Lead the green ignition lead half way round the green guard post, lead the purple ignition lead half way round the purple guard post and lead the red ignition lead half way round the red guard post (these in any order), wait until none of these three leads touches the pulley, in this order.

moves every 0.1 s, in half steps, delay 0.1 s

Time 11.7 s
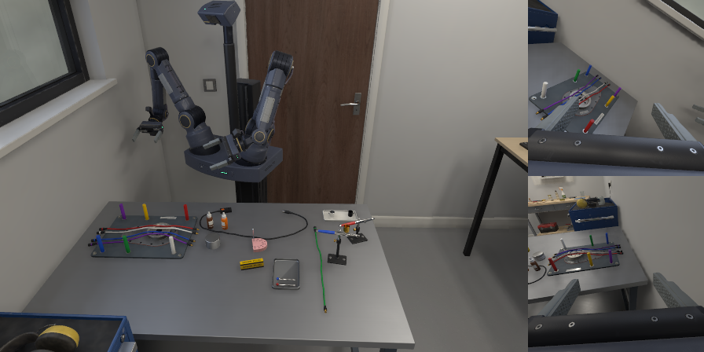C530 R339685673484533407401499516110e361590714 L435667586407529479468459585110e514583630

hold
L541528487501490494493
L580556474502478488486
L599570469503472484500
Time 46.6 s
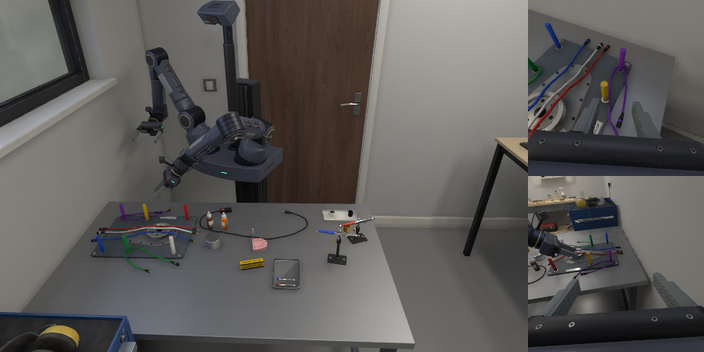C530 R339685673484533407401499516110e361590714 L366713590429568481475501597048e463624575

L417486444500524498500
L415496444502524498500
L415500444502522498500
L417498444500522500500e391502584
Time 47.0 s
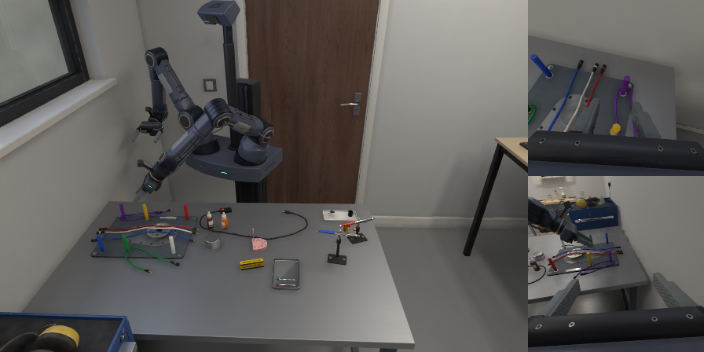C530 R339685673484533407401499516110e361590714 L348712578428570494491499600048e446617590

L420508449498524498500e407544552
L430530449499522496500e423578521
L444552460500516498500e441592502
L459570470500508500500
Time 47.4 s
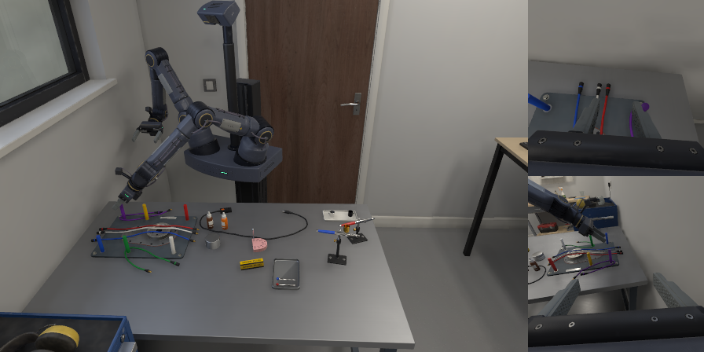C530 R339685673484533407401499516110e361590714 L333715568429571504506500600048e432624597

L473580479500504500500
L482580485500504500500
L494558491
hold
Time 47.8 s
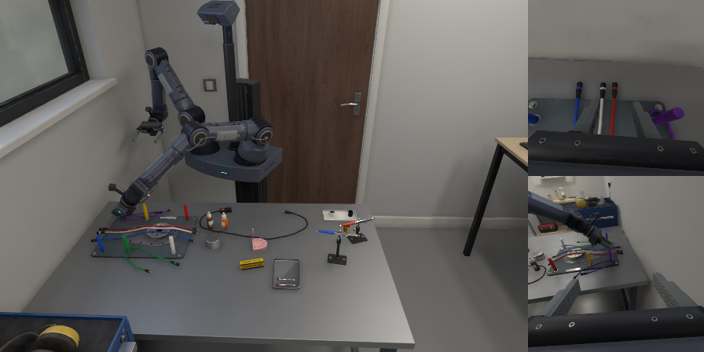C530 R339685673484533407401499516110e361589714 L327731564430571508510499599048e424644595

hold
hold
L494508501499498496471
L485514503497498491500
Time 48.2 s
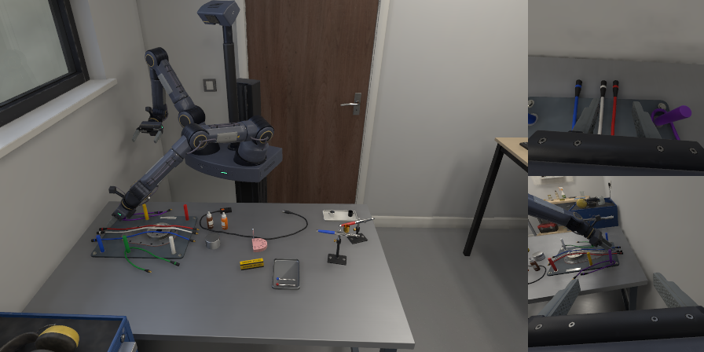C530 R339685673484533407401499516110e361589714 L327732564430571507510500600048e424647595

L482518507498498487500
L484516507500498490500
L493520507499500494500
L499520504
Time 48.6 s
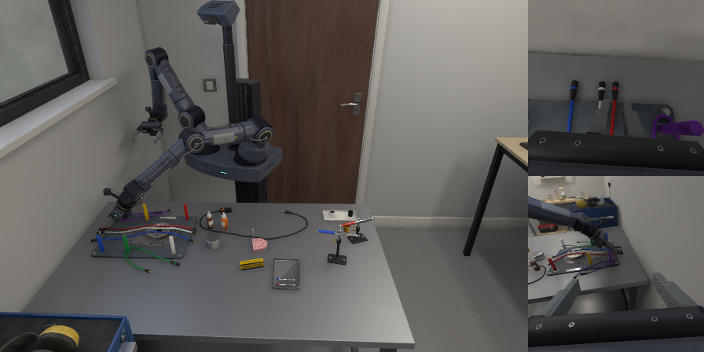C530 R339685673484533407401499516110e361589714 L323736565435576506509500600019e419653600

L502522500
L502520500
L504512501
hold
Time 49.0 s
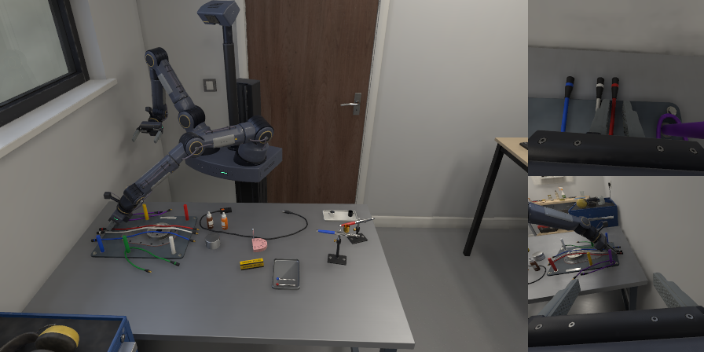C530 R339685673484533407401499516110e361589714 L323741565436576506509500600019e418659600

L502498500
L502498502500500500481
hold
hold
L502498500
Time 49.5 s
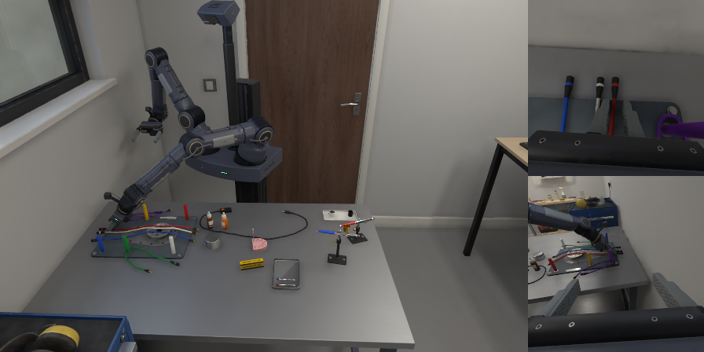C530 R339685673484533407401499516110e361589714 L323741566436577506509500600007e418659600

hold
hold
hold
hold
L504458501
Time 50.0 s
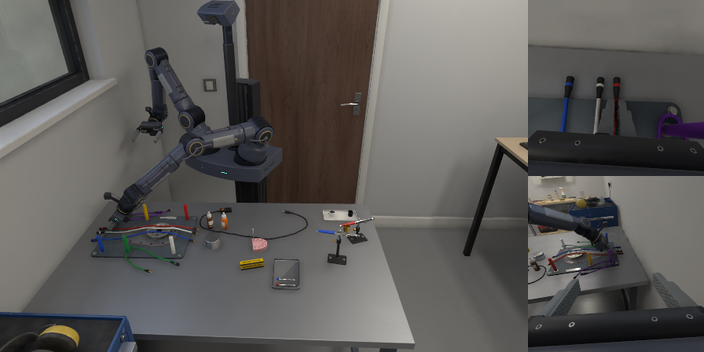C530 R339685673484533407401499516110e361589714 L323741565436577506509500600005e418659600

L504420501
L510394502
L524404502500500500500
L538404501501502504500
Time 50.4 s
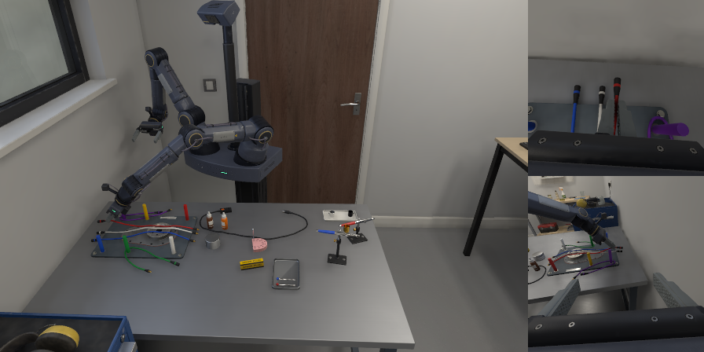C530 R339685673484533407401499516110e361590714 L324726565436576505509500600005e421642601

L553408499501502506500
L563408499501504506500
L567412500501504506500
L569414500503504507500
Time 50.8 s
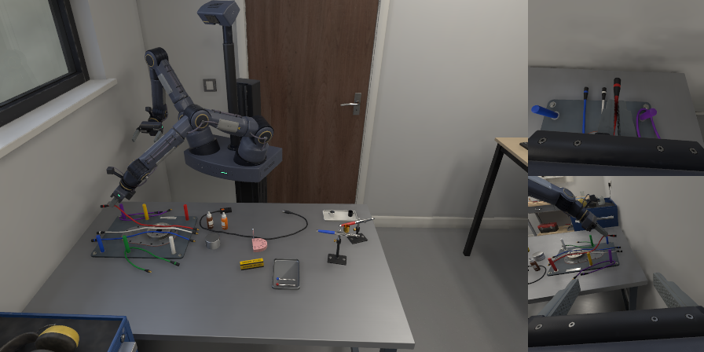C530 R339685673484533407401499516110e361590714 L333709565433574506510501600005e429625600

L569412500503504507500
L567412500501504506500
L567414500501504506500
L569412500501504506500
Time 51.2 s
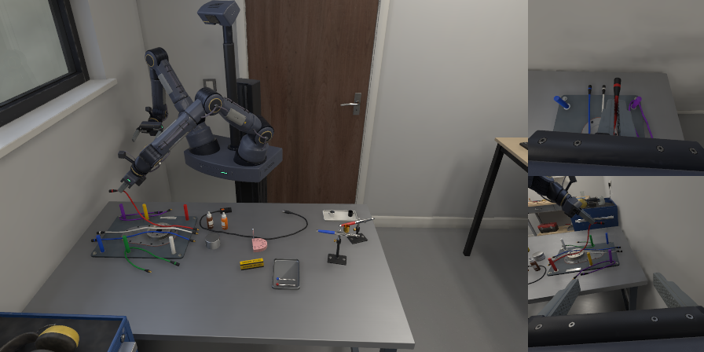C530 R339685673484533407401499516110e361590714 L347691565430570509512500599005e444609599

L567414500503504507500
L565410499503504507500
L561408499501504506500
L553402499501504506500
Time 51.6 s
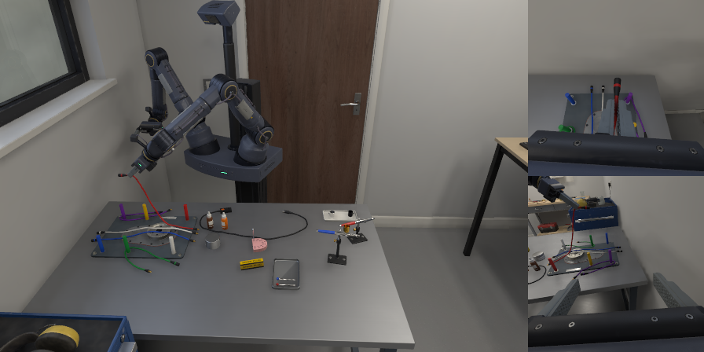C530 R339685673484533407401499516110e361590714 L362670565426566511515500599005e462595602

L544400502501504504500
L524402504
L503400507500502502500
L485404514
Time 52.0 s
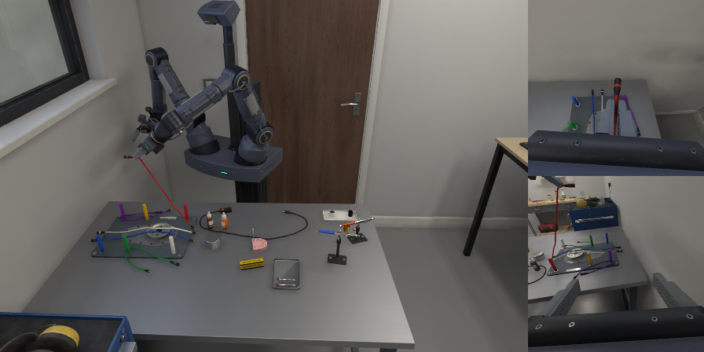C530 R339685673484533407401499516110e361590714 L369650566425564513517500599005e470589608

L479404517
L471404525
L466408530
L456428539502498502500
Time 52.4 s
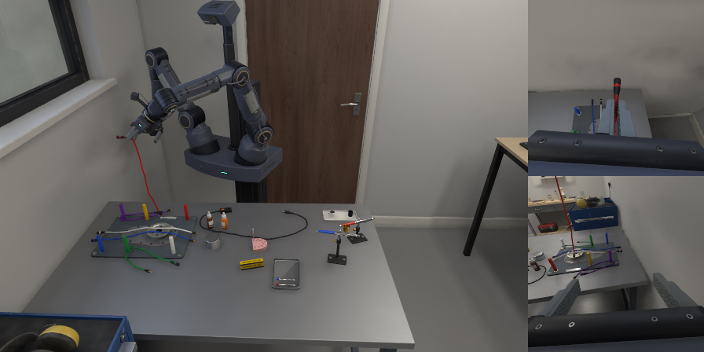C530 R339685673484533407401499516110e361590714 L364630570424564513518500598005e467587613

L448454543e466502522
L438478550499500504500e459506523
L433492555
L428496562499500504500
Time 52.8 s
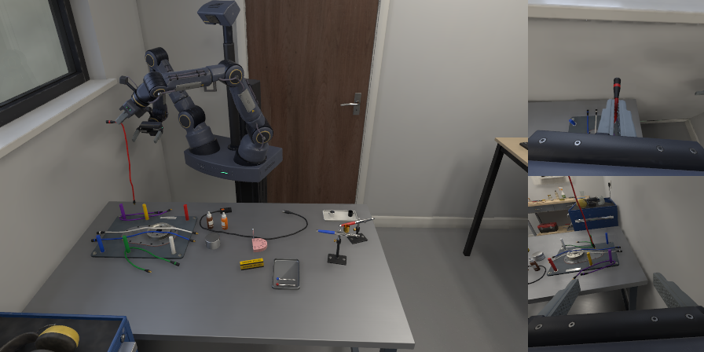C530 R339685673484533407401499516110e361590714 L351622579424563513517500599005e459588617

L424496564
L424498564501500504500
L428498560
L440498552
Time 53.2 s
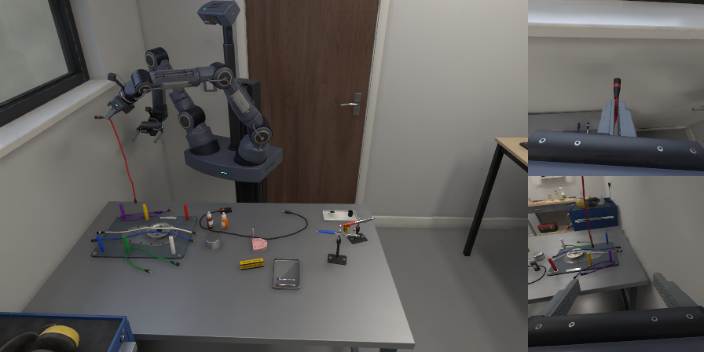C530 R339685673484533407401499516110e361590714 L337622590423562513517500599005e451591621

L447502547500500502500
L454524541
L462548532
L469564527502500502500
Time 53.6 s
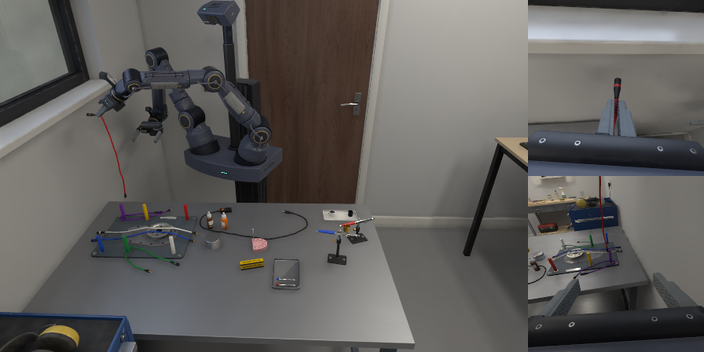C530 R339685673484533407401499516110e361590714 L323625601422561513517500599005e440596625

L478564522
L487566516500500502500
L494560509
L499538504
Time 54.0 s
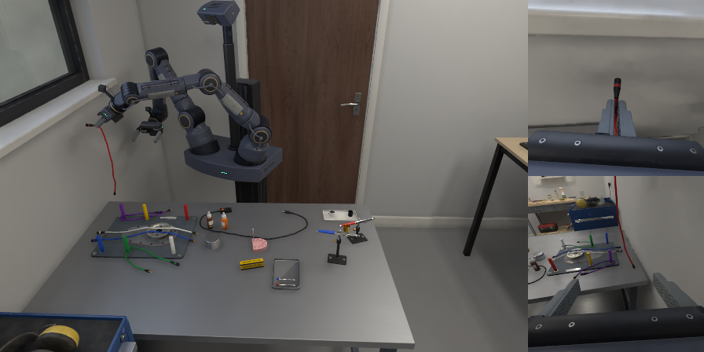C530 R339685673484533407401499516110e361590714 L318638605421560514517500599005e438598625

hold
hold
hold
hold
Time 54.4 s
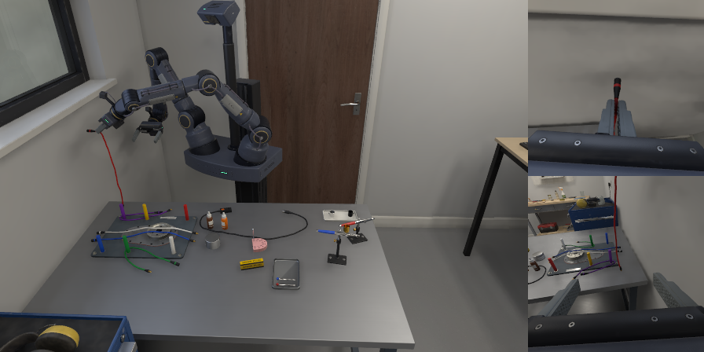C530 R339685673484533407401499516110e361589714 L318643605421560514517500599005e437599625

hold
hold
L504496503
hold
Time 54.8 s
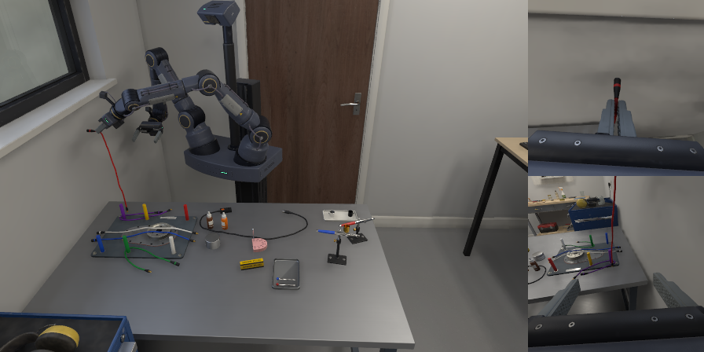C530 R339685673484533407401499516110e361590714 L318643605421560514517500599005e437599625

hold
L504498501
hold
hold
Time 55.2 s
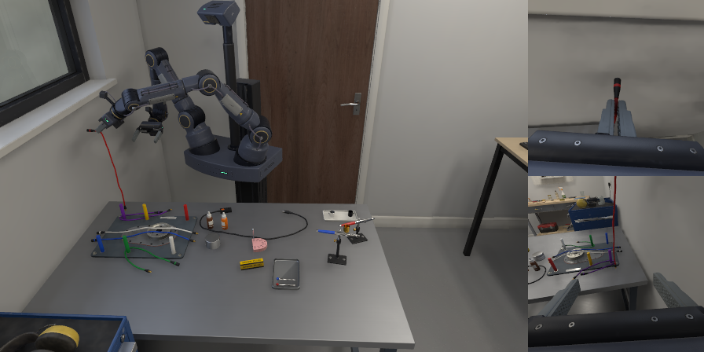C530 R339685673484533407401499516110e361590714 L318643605421560514517500599005e437599625

hold
L544520494500500498500
L585544489
L608554485498500498500
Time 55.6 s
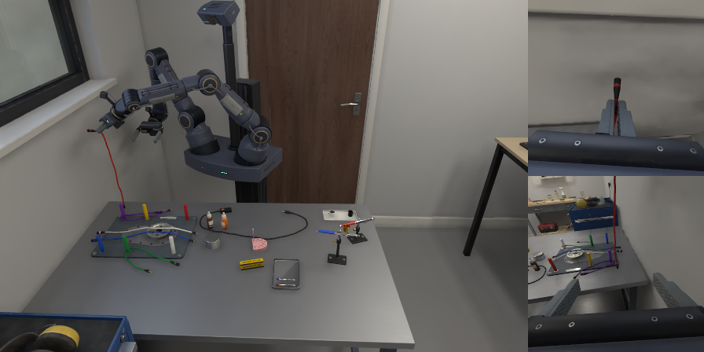C530 R338685673484533407401499516110e361590714 L323646604422561513517500599005e444594623

L606556486499502496500
L600558487499502494500
L596564487
L594566488501500496500
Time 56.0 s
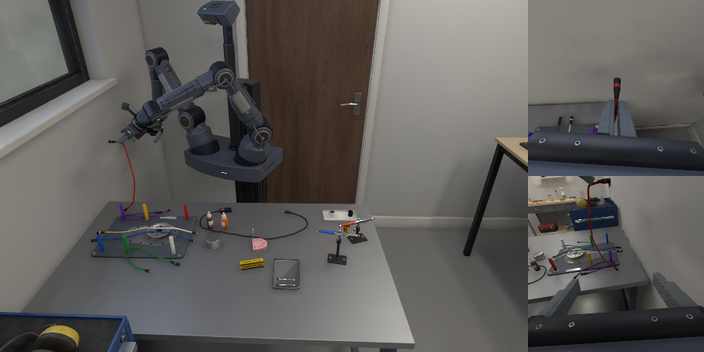C530 R339685673484533407401499516110e361590714 L344658601423563513517500598005e459589616

L592570488501500496500
L588572487
L588580487499502496500
L583580489
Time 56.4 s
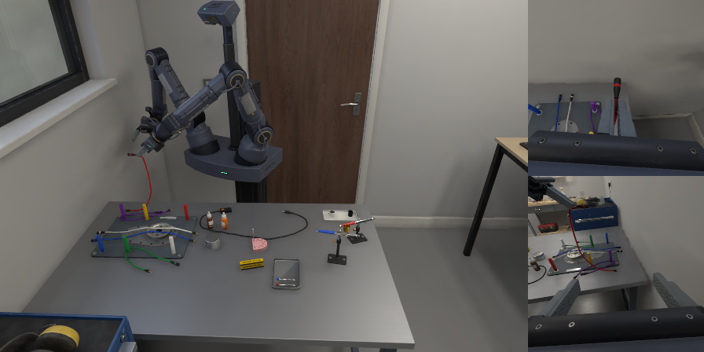C530 R339685673484533407401499516110e361590714 L363673599424564513517500599005e470590606

L585580489501500496500
L585580489
L583578489498500498500
L583580489499502496500
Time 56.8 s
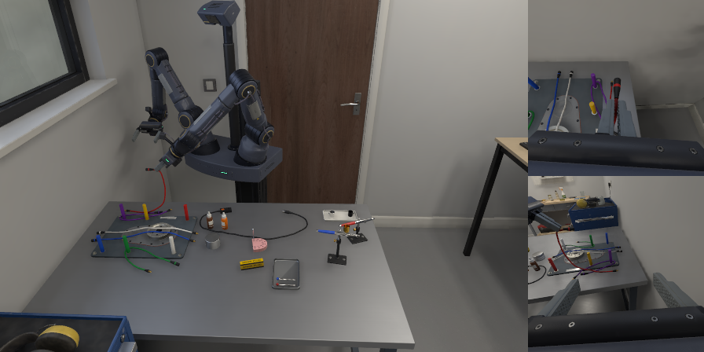C530 R339685673484533407401499516110e361590714 L378688597426566513517500599005e478595595

L586580485
L587574481500500498500
L588566473500500498500
L585554467501500496500
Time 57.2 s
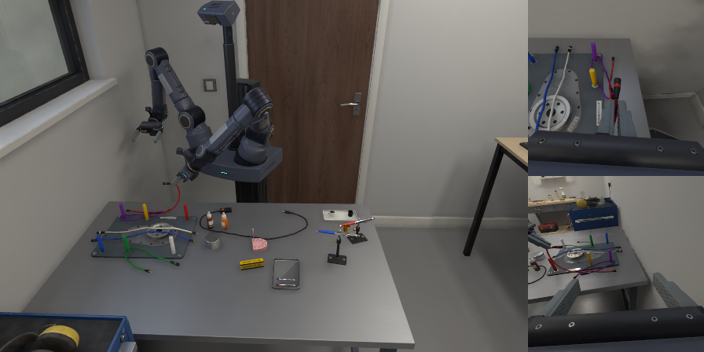C530 R339685673484533407401499516110e361590714 L395704593427568513518500598005e493610580

L578546459499500496500
L563542444
L541536428498498498500
L502524423500496498500
